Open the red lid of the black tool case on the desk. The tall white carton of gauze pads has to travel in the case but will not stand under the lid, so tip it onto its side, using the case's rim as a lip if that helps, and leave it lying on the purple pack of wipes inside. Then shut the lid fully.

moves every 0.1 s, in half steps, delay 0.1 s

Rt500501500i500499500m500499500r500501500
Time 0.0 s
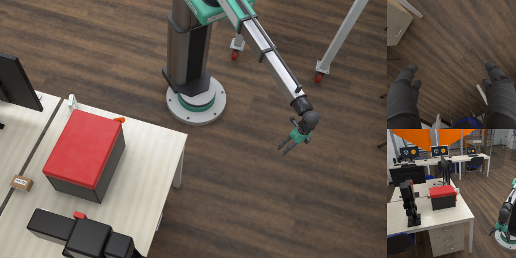C561 R650911461500600500588500548126t518426647i518574647m482574647r482426647e640850484

R479500495498510501500t500509500i500491500m500491500r500509500
R448500487493524505500t500512500i500488500m500488500r500512500
R414498481489536505500t500511500i500489500m500489500r500511500
R390498478485548506500t500508499i500490499m500490499r500510499
R378496477482554505500t500506500i500491500m500491500r500509500
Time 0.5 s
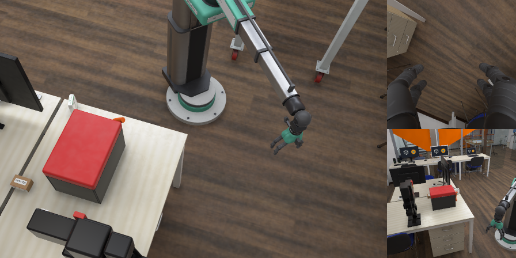C561 R636911458496600494596505528106t518439647i518561647m482561647r482439647e632850485

R374494479480554506500t500505500i500496500m500496500r500504500
R374494479480554506500t500502500
R374492479480552506500t500503501i500487500m500487500r500513500
R374490482477552506500t500499500i500498500m500498500r500502500
R375488484476552504500t500505500i500492500m500492500r500508500
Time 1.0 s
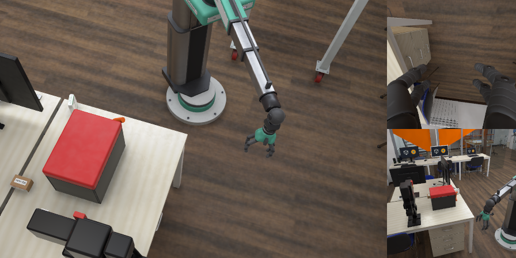C561 R600909452485597480596510475088t518445647i518549647m482549647r482451647e606850488

R376486485476552504500t500502500i500505500m500505500r500495500
R374484486475550505500t500501500
R374482486473550504500
R376482488472550502500
R377480490471550500500
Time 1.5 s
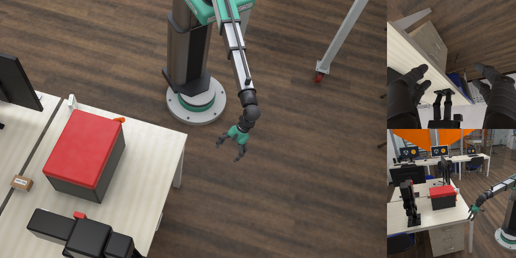C561 R565905447469590469572501431090t518447647i518553647m482553647r482447647e583850491

R375478491470550501500
R375476491470548501500
R376476493468548500500
R376476493466548499500
R376474493466546499500
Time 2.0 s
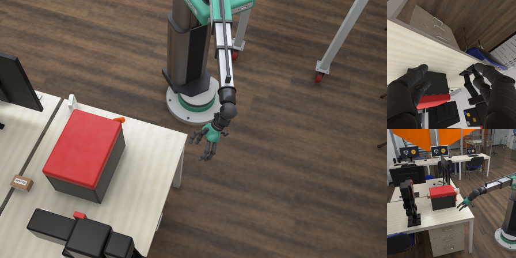C561 R529899445453580462533476409090t518447647i518553647m482553647r482447647e560850493

R376474495466544499500
R376472495463544499500
R376470495463542499500
R378472496463542499500
R377470497462540497500
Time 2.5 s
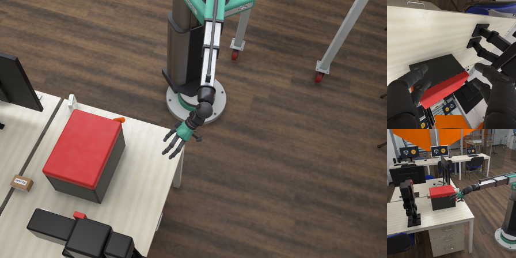C561 R494891443438567460495445417090t518447647i518553647m482553647r482447647e538850493

R377470497460538498500
R376468500460538498500
R376468500458536499500
R377468501458532499500
R377468504458532499500
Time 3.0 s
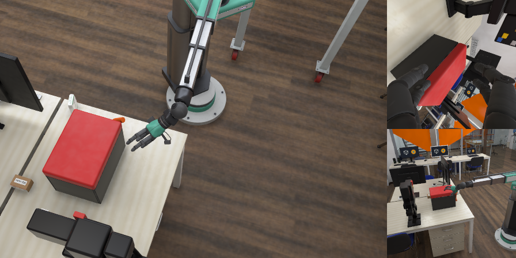C561 R459883443425554461468419450090t518447647i518553647m482553647r482447647e514850491

R390470505461528500500
R410476503468522500500
R445484504478514500500
R478492500
hold
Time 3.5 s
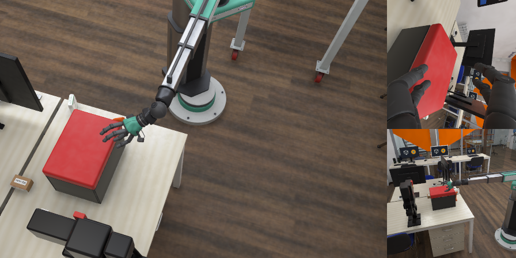C561 R435876444418543463460410482090t518447647i518553647m482553647r482447647e495850490

hold
hold
R501504502
R501514502e501514502
R500530500e500528500
R501542497e499540498
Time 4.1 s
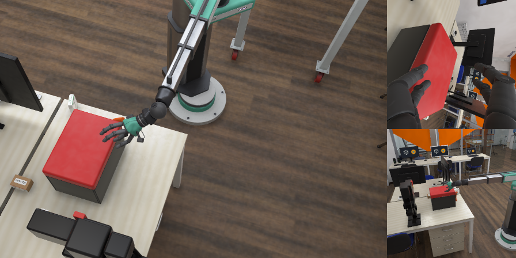C561 R436878444418543463461410482090t518447647i518553647m482553647r482447647e494851490

R500554500e497544499
R500558500e497544499
R500554500e497542499
R500548500e500542500
R500548500e500542500
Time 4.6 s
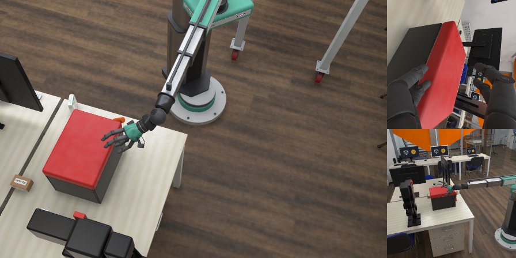C561 R436892444418545463459411482090t518447647i518553647m482553647r482447647e494863490

R500550500e500542500
R500548500e500542500
R500548500e498542501
R500546500e500542500
R500538500e501542502
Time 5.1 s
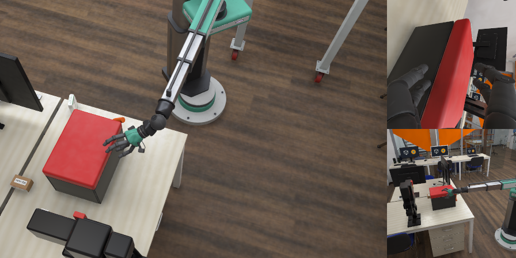C561 R436904444418544463459410482090t518447647i518553647m482553647r482447647e494876490

R500522500e504528502
hold
hold
R494496509
R488494518499500503500
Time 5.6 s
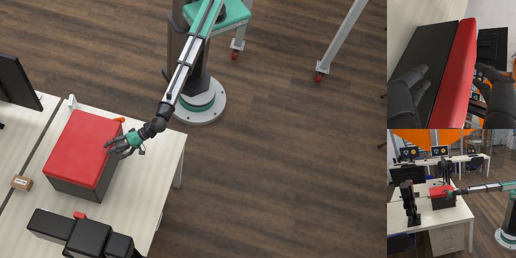C561 R435908444418543463461410482090t518447647i518553647m482553647r482447647e494882490

R485494517
R486498507
hold
R496500501r500501500
hold
hold
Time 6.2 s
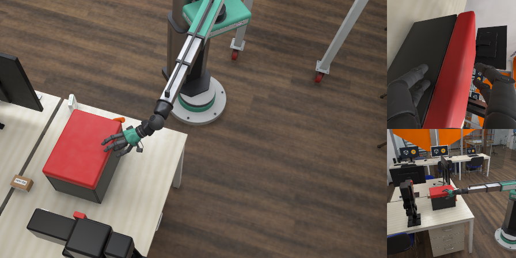C561 R433907447417542463462409483090t518447647i518553647m482553647r482446647e492882493

R497490502499500506500
R498480504495500511500
R502470506493500515500r500504500
R503462505494500519500
R505458504493500522500r500508501
R506454505493500522500r500512501
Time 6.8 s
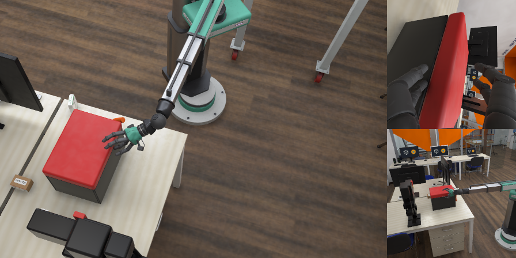C561 R433902447414533461470406487090t518447647i518553647m482553647r482439645e495882495

R505450507491500523500r500515502
R511448509491498523500r500524503
R516470501r500524502
R523490494r500524502
R520496494r500522501
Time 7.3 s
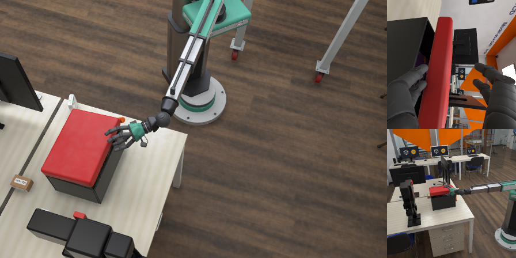C561 R436891448410515459485401495090t518447647i518553647m482553647r482440646e499882497

R508500497r500499500
Rr500490500
Rr500488500
Rt500497500i500503500m500503500r500490500
R496500501t500488500i500512500m500512500r500485500
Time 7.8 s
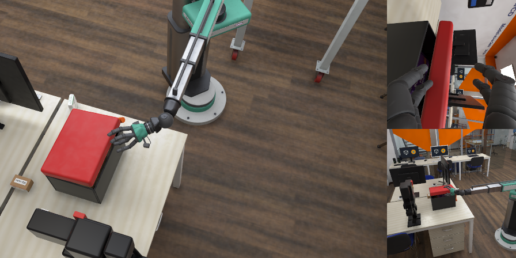C561 R438891447410515459486401494090t518447647i518553647m482553647r482450647e501882496

R492502498t500480500i500520500m500520500r500479500
R490506500502502499500t500486500i500517499m500517499
R487508502502502496500t500493499
R473504506t500496499
R464498510500498500500t500498499r500499500
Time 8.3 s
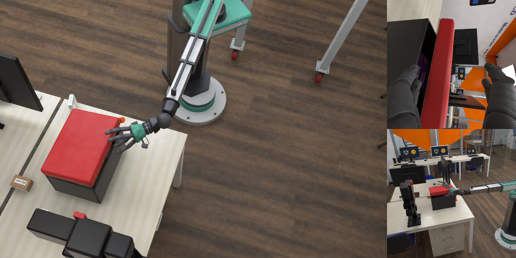C561 R436892448410517460485401493126t518428647i518573647m482573647r482427647e499882496

R473482511496498508500t500499500
R489464512492500517500
R496442515491502526500r500505502
R495426518488502532500r500509504
R487418523486500536500r500512505
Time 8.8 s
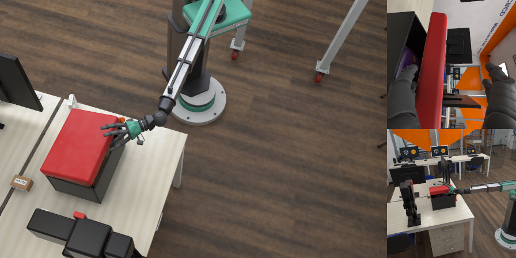C561 R431885450409505459495400499126t518426647i518573646m482573646r482418643e495882499

R478414527485500539500r500513505
R468414527485500539500r500515506
R460418527485500539500r500516506
R449426528488500535500r500516506
R440434529488500532500r500515506
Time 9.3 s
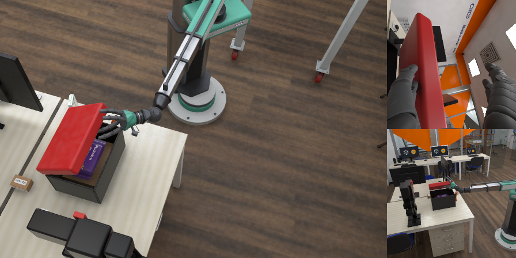C561 R425863456413470461527405513126t518426647i518574646m482574646r482422644e488882503

R431440530489500530500r500515505
R425446529490500528500r500514505
R421456530491502523500
R415464531494502519500
R408474532496500515500
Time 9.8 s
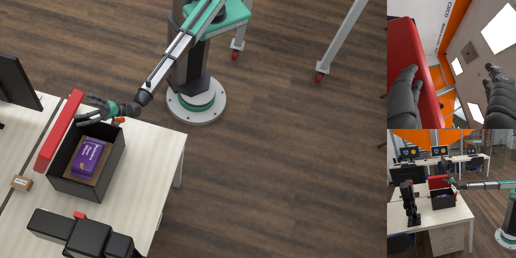C561 R407849464423447466548415522126t518426647i518574646m482574646r482430648e467882507

R408482529495500511500r500505502
R431488520r500502501
R460494513r500498500
R483498507r500496499
R494498502r500495498
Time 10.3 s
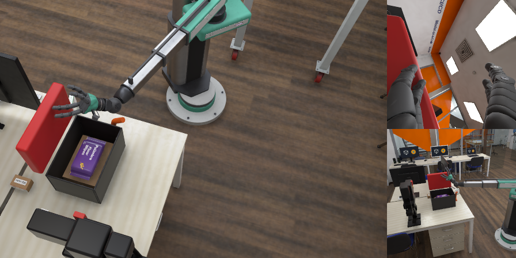C561 R388845470427440467554420525126t518426647i518574646m482574646r482435650e447882511

Rr500493497
Rr500492497
R501502502t500504500i500495500m500495500r500496497
R515512514507502495500t500512500i500487500m500488500r500506498
R530526530514504488500t500512500i500488500m500488500
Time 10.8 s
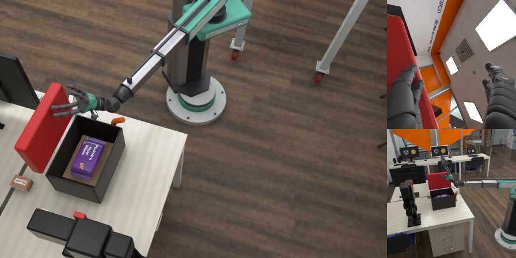C561 R387845471427440467554420525126t518427647i518572647m482572647r482431648e446882512

R549540547519506482500t500505501i500499501m500499501r500499500
R554556558526508478500t500504501i500492502m500491502r500508502
R549566571534512475500t500499499i500498499m500497499r500503499
R534572581535516474500t500500499i500498499m500498499r500501499
R510570590536522475500t500501499i500501499m500502499r500499498
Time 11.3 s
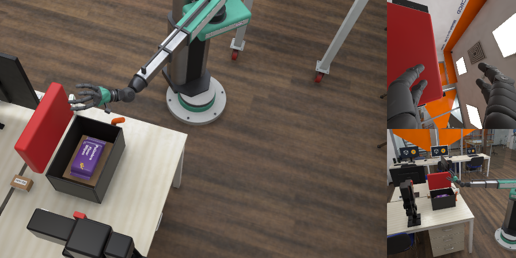C561 R398858485416461463541409503104t518439648i518559648m482558648r482441648e464882529

R485566595536528478500t500507501i500492501m500492501r500507501
R466564596536530478500t500502500i500500499m500500499r500501500
R459566593540528477500i500502500m500501500
R455574584545526474500r500497499
R451582574549522469500i500502500m500502500
